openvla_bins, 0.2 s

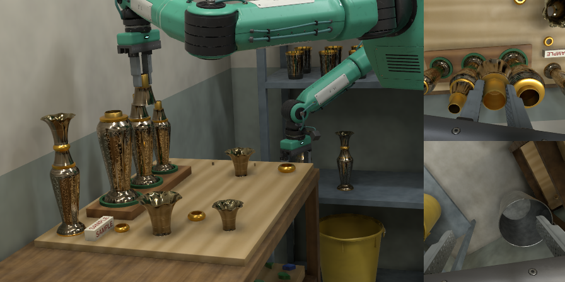R 279 107 2208, 6 97 24, -67 21 -71, 110. L -170 -149 1651, 6 97 24, -56 23 -80, 28. Base. Camera 1394, -6 -97 -24

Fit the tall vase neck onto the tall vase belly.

128 128 128 128 128 128 255 104 123 110 125 100 122 0 128 128 128
